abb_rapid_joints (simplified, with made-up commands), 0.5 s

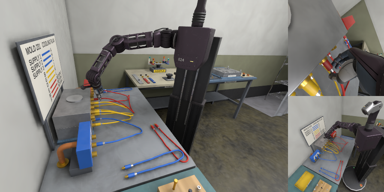R joints 78 60 -122 68 -95 78 -49, 372 -475 122, -15 23 -96, -54 -83 -11, 18, tips 12 24 104, 20 54 106, 5 55 105, -8 35 51, -18 33 48. Torso joints 840. Base. Camera 908 234 572, -76 -48 -44, -57 82 7
MoveAbsJ [77.7,60.1,-121.9,68.4,-94.8,78.3,-49.2], v10, fine, tool0;
g_MoveTo 18.2;
Set_thumb [11.7,23.6,104.4];
Set_index [20.2,54.2,106.0];
Set_middle [5.5,54.6,105.0];
Set_ring [-8.2,34.6,51.4];
Set_little [-18.1,33.4,47.6];
Set_torso [840.0];
Set_base [0.0,0.0,0.0];

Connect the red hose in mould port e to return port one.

MoveAbsJ [83.0,65.8,-125.0,75.4,-92.8,79.9,-41.1], v60, fine, tool0;
g_MoveTo 26.1;
Set_thumb [12.8,19.7,104.5];
Set_index [20.2,59.5,104.9];
Set_middle [4.8,59.6,105.5];
Set_ring [-8.2,34.2,54.3];
Set_little [-18.2,33.4,49.2];
Set_torso [842.4];
Set_base [-0.3,0.1,0.0];
